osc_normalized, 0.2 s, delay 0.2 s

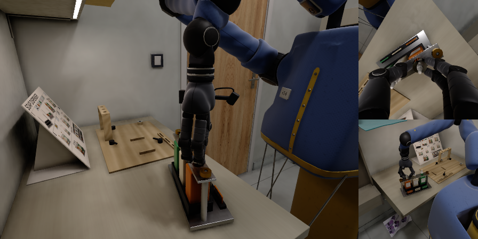R 577 198 173, -1 0 -100, 54 84 0, 27, tips 0 -25 176, 15 26 178, -15 24 178. Base. Camera 701 615 401, -17 -93 -31, -98 18 0

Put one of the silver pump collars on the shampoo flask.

[0.006, 0.003, 0.002, 0.004, -0.018, 0.589, 0.54, 0.000, 0.000, 0.000, 0.000, 0.000, 0.000, 0.000, 0.000, 0.000, 0.000, 0.000, 0.000]
